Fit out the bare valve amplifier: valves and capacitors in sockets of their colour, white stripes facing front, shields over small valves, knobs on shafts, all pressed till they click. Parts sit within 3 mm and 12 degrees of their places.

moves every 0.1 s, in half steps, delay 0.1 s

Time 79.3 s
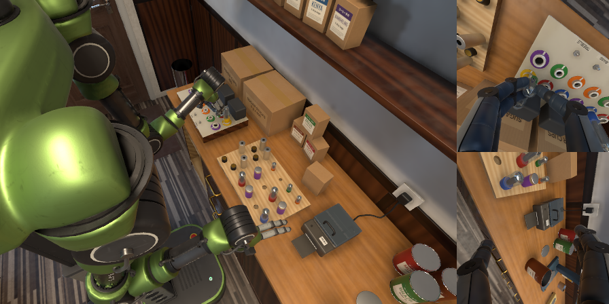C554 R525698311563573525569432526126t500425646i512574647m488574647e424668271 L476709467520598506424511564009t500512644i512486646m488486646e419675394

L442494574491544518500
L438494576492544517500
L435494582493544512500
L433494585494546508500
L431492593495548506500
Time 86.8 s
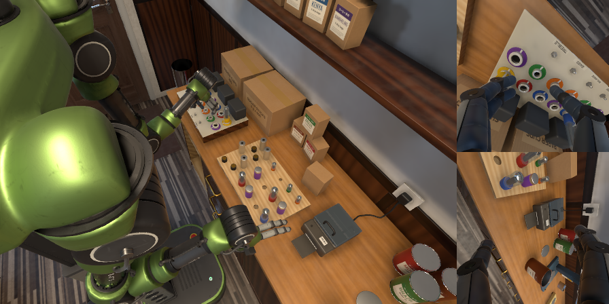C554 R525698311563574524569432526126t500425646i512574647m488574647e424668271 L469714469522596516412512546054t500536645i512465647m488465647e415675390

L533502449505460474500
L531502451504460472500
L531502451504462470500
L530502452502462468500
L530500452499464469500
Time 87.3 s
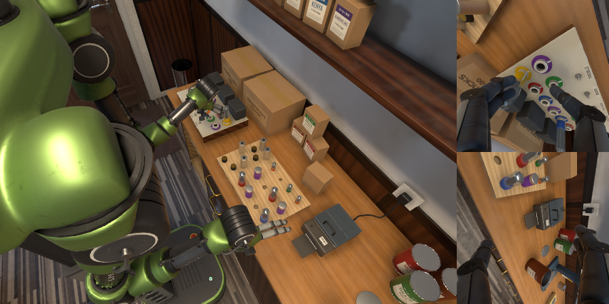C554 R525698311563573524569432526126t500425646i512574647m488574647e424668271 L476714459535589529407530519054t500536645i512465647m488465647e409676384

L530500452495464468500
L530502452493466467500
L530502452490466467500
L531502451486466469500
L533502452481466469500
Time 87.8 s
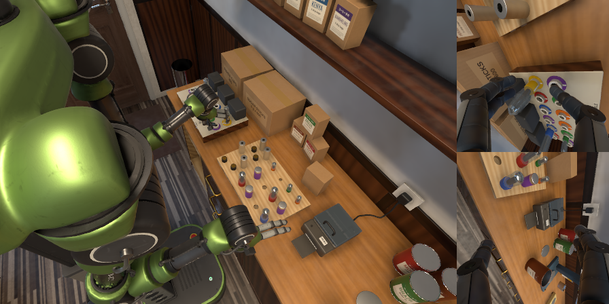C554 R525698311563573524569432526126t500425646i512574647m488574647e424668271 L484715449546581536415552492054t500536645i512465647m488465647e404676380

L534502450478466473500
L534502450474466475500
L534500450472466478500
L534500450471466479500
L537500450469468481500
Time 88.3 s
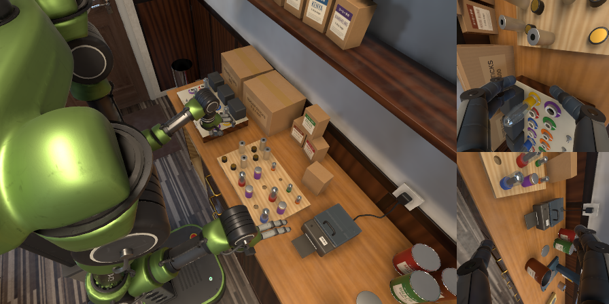C554 R525698311563573524569432526126t500425646i512574647m488574647e424668271 L491715438552578535432562461054t500536645i512465647m488465647e403676380

L537502450468468482500
L538502449468468482500
L537500447467468487500
L537500447466468491500
L538500449465468496500
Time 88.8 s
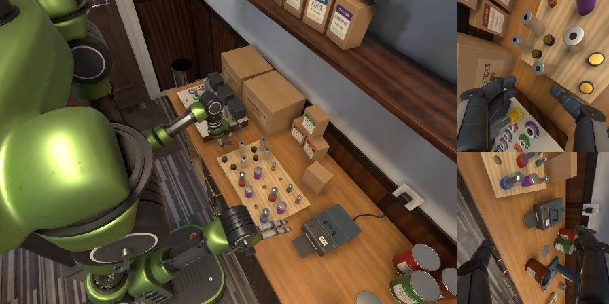C554 R525698311563573524569432526126t500425646i512574647m488574647e424668271 L500716427552580529452556432054t500536645i512465647m488465647e405676381

L539500447464468500500
L541500445463468504500
L541500445464466510500
L542500447466466514500
L542500444471468518500
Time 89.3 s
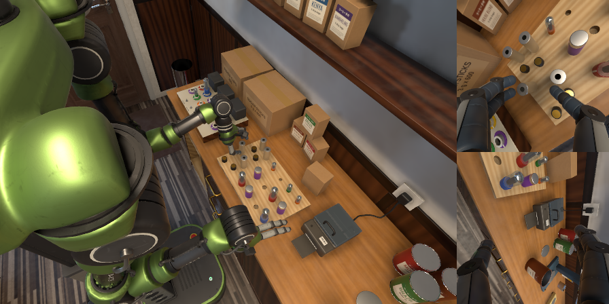C554 R525698311563573524569432526126t500425646i512574647m488574647e424668271 L509716415542588520471534410054t500536645i512465647m488465647e413676385

L542500444473468522500
L543500442475468526500
L546500442478468528500
L547502440479468529500
L546506442484470530500
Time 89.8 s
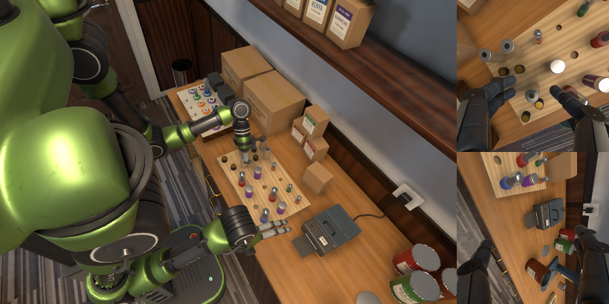C554 R525698311563573524569432526126t500425646i512574647m488574647e424668271 L519717403521597511490513401054t500536645i512465647m488465647e427674389

L542508447488474528500
L534512453493480525500
L524518466495486519500
L515526478497492513500
L505530491
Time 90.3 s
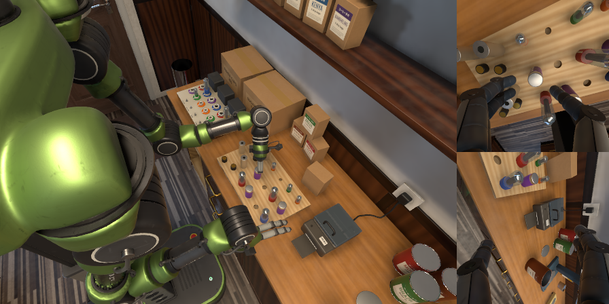C554 R525699311563574524569432526126t500425646i512574647m488574647e424668271 L526721394501600506503506400054t500536645i512465647m488465647e440670390

L500524497
hold
L497506500
hold
L498500499
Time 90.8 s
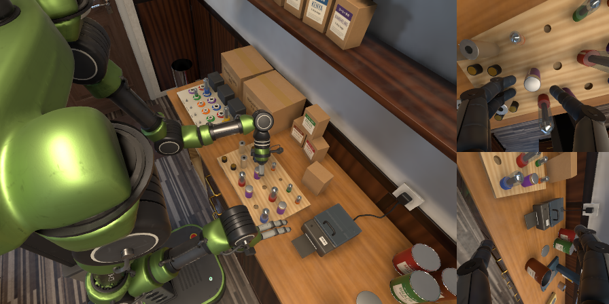C554 R525698311563573525569432526126t500425646i512574647m488574647e424668271 L526724393500600506503506400054t500536645i512465647m488465647e440670390

hold
hold
hold
L497498500
L498500503
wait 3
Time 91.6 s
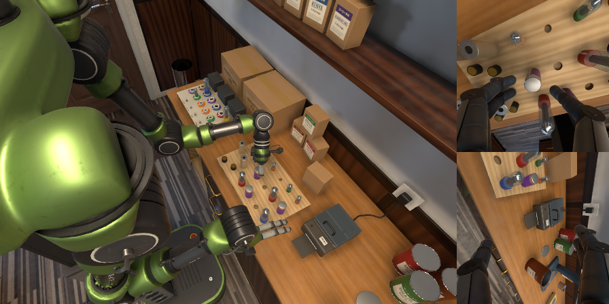C554 R525698311563573525569432526126t500425646i512574647m488574647e424668271 L526724394500600506503506400054t500536645i512465647m488465647e440670390

L497504500t500496500i500504500m500504500
L496512499500500503500t500495500i500505500m500505500
L496522499t500495500i500505500m500505500
L498528499t500495500i500505500m500505500
L498530499t500495500i500505500m500505500
L497526500t500495500i500505500m500506500
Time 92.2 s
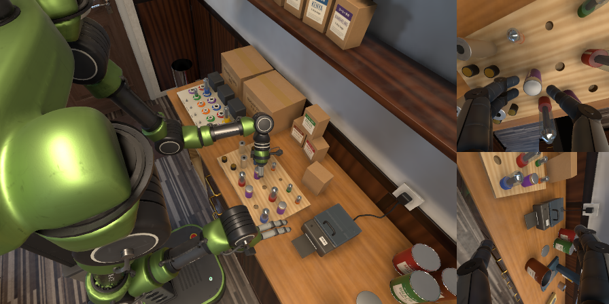C554 R525699311563574525569432526126t500425646i512574647m488574647e424668271 L526729393499600506503506400040t500529645i512472647m488472647e441670390

L497516500t500495500i500505500m500506500
Lt500495500i500505500m500506500
Lt500495500i500505500m500506500
Lt500495500i500505500m500506500
Lt500501500i500505500m500501500
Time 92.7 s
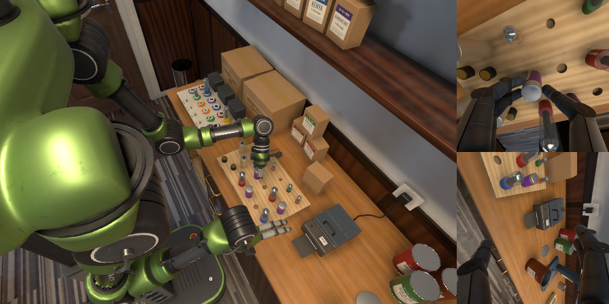C554 R525698311563573525569432526126t500425646i512574647m488574647e424668271 L525731394499600506503506400027t500523646i512479647m488479647e441670390

L498496499t500499500i500501500m500502499
L498484499500500497500t500486495i500509497m500511496
L498470499499502494500t500474488i500517493m500520492
L496454499501508488500t500467483i500524489m500526489
L493442502503514480500t500470485m500527489
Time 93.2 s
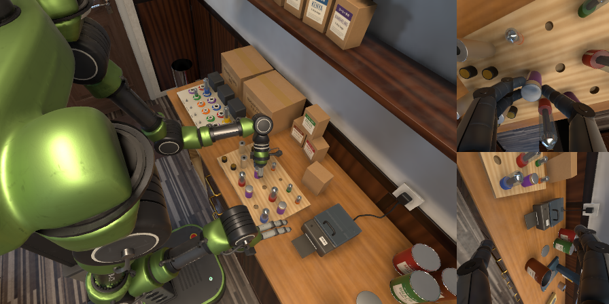C554 R525699311563574525569432526126t500425646i512574647m488574647e424668271 L526727393502600506502506400023t500520644i512480646m488479647e439671390

L494434508505520471500i500524489
L492430514508526468500
L491432524510530467500
L491440534512532469500
L492454542516530470500
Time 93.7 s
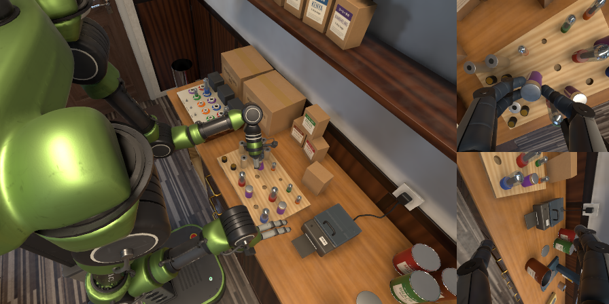C554 R525698311563573525569432526126t500425646i512574647m488574647e424668271 L525712398529595510483515403023t500520644i512481646m488480647e430673389

L490466551520530472500
L488478554523530475500
L485486557524530476500
L483492558527530478500
L481494559531530481500
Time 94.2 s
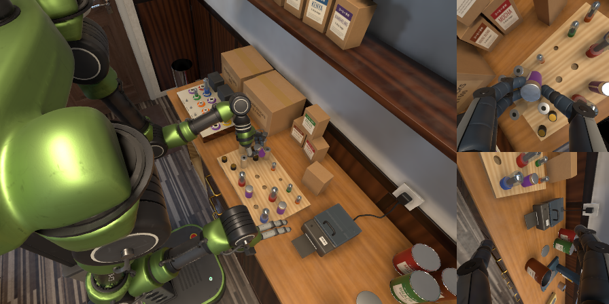C554 R525698311563573525569432526126t500425646i512574647m488574647e424668271 L523708409547587516468534411023t500520644i512481646m488480647e423675388

L478492559534530486500
L478492557536530487500
L477492555536530493500
L475494554537530496500
L474492556538530500500
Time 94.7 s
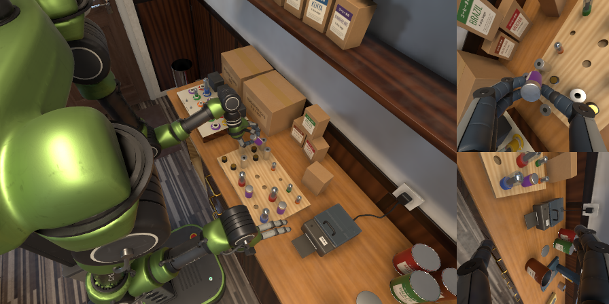C554 R525698311563574525569432526126t500425646i512574647m488574647e424668271 L519706422559577524453557433023t500520644i512481646m488480647e418675387

L473494553537530501500
L473492553536530506500
L472492552535528510500
L472492552534528514500
L473492550535528517500
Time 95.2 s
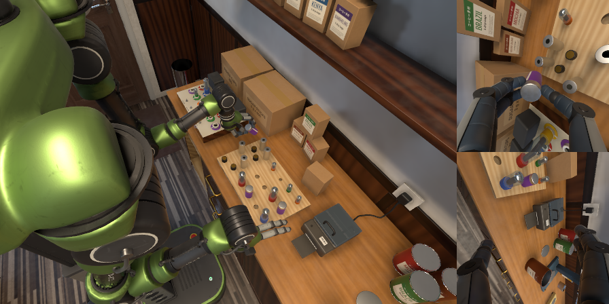C554 R525698311563573525569432526126t500425646i512574647m488574647e424668271 L513705434562573530438569462023t500520644i512481646m488480647e416676387

L473490550534528519500
L473490550534528519500
L473490550531530519500
L474492549531530519500
L474492549528530522500t500472487i500525489m500527488
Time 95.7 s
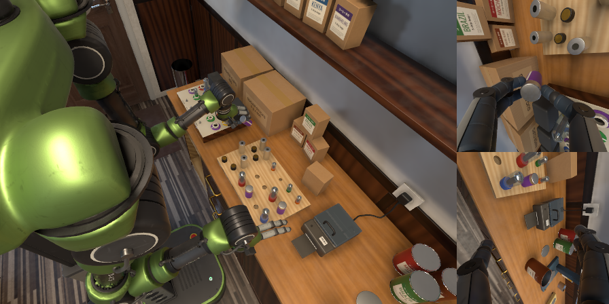C554 R525698311563573525569432526126t500425646i512574647m488574647e424668271 L508703446559573534423564494023t500520644i512481646m488480647e416675388

L474492549525530527500
L476490550522528530500
L476492547518528532500
L476492547515530532500
L478490547512532533500
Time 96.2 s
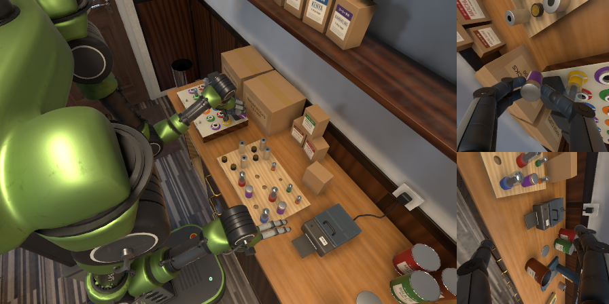C554 R525698311563573524569432526126t500425646i512574647m488574647e424668271 L503702456550580533413545522023t500520644i512481646m488480647e420675391

L477490548510532533500
L478490547507532533500
L477490545504532534500
L477492545501532534500
L476490547500534533500
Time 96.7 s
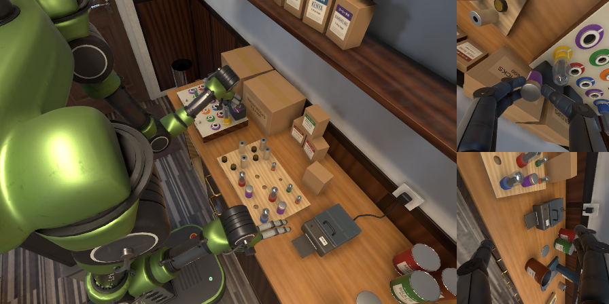C554 R525698311563573524569432526126t500425646i512574647m488574647e424668271 L498701467536590525413521545023t500520644i512481646m488480647e427673396

L474492549496536530500
L476490550496538528500
L475490551496538528500
L475490551496538525500
L473490553494540523500
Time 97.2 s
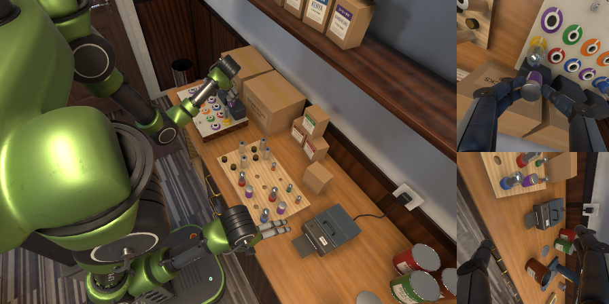C554 R525698311563573524569432526126t500425646i512574647m488574647e424668271 L493699478521597514427506568023t500520644i512481646m488480647e432671404

L472490555493540522500
L471490556492542519500
L467490558494542518500
L464490558493544515500
L462488561493544512500
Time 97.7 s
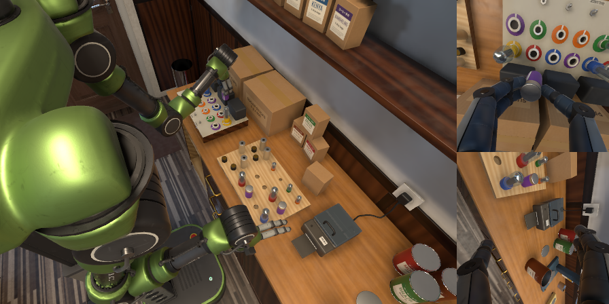C554 R525698311563573524569432526126t500425646i512574647m488574647e424668271 L485698491508600502454502589023t500520644i512481646m488480647e434668412

L459488562494544511500
L452488564495544509500
L448490563495546506500
L444496558496542505500
L446506552498538503500
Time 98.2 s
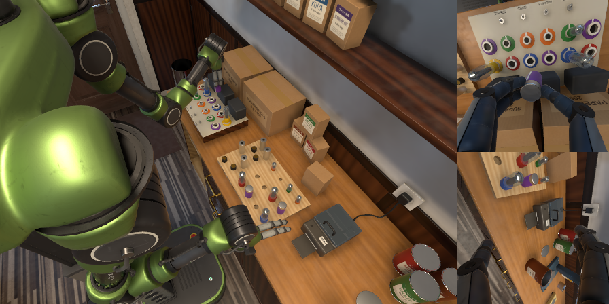C554 R525698311563573524569432526126t500425646i512574647m488574647e424668271 L476696504502600496483504598023t500520644i512481646m488480647e432665419

L454528542498536503500
L462550531499534502500
L474566520499528502500
L485570509500522500500
L493558502
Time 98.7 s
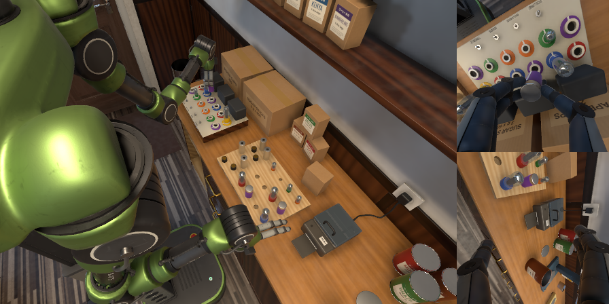C554 R525698311563573524569432527126t500425646i512574647m488574647e424668271 L468707511499600494506506600023t500520644i512481646m488480647e428666421

L497542498
L500522497
hold
hold
hold
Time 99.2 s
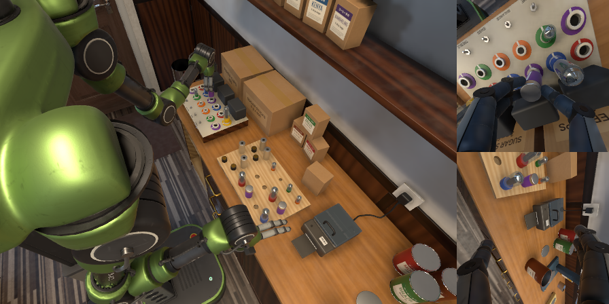C554 R525698311563573524569432527126t500425646i512574647m488574647e424668271 L468713511499600494508506599023t500520644i512481646m488480647e428666420

Lt500473488i500525488m500528487
hold
hold
L498496496
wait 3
L498510496500506500500
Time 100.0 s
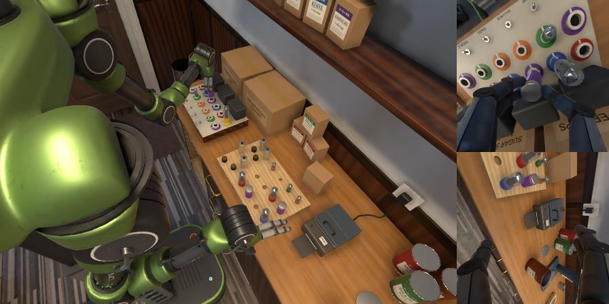C554 R525698311563573524569432526126t500425646i512574647m488574647e424668271 L468713511499600494508506599023t500520644i512481646m488480646e428666420

L498520493500510500500
L496526492500510500500
L497520495
L498518499
L499516502
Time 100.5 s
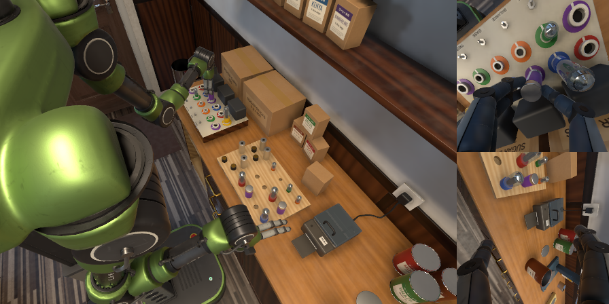C554 R525698311563573524569432526126t500425646i512574647m488574647e424668271 L468717510499600494514506599023t500520644i512481646m488480646e427667419

L499518502
L500522500
L500526500
L498530499
hold
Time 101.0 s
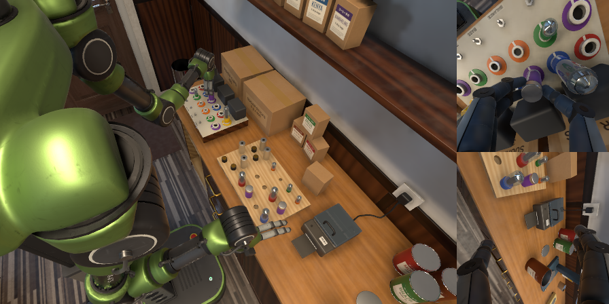C554 R525698311563573525569432526126t500425646i512574647m488574647e424668271 L468719511499600495514505599023t500520644i512481645m488480646e427666420

L497522498t500470485i500523491m500525490
hold
hold
L497506498
L497494498
L497492498
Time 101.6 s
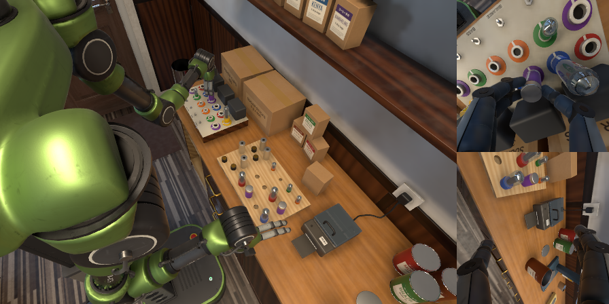C554 R525699311563574524569432526126t500425646i512574647m488574647e424668271 L468719511499600494514506599023t500520644i512481645m488480646e427667420

hold
hold
hold
hold
hold
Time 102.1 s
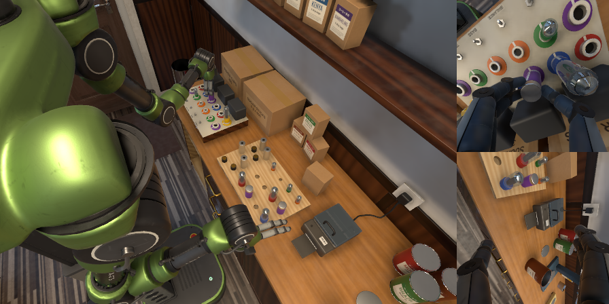C554 R525698311563574524569432527126t500425646i512574647m488574647e424668271 L468719511499600494514506599023t500520644i512480646m488479646e427667419

L498496499t500484494i500512496m500514496
L498498499t500501500i500501500m500501500
Lt500502500i500499500m500499500
L500496497t500502500i500498500m500498500
L500482497t500503500i500497500m500497500
L499468494t500508500i500491500m500492500
L498456483500504500500t500512500i500487500m500488499
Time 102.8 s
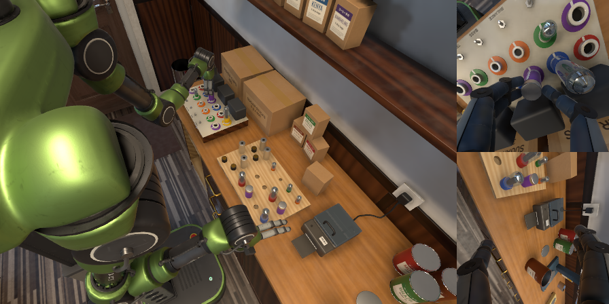C554 R525698311563573524569432527126t500425646i512574647m488574647e424668271 L468716511499600494513506599033t500526645i512476646m488475647e427667419

L495452468500506500500t500510501m500490500
L493460438500508500500
L491472411500510500500
L495488387498514499500t500501500
L502496374498518499500t500501500
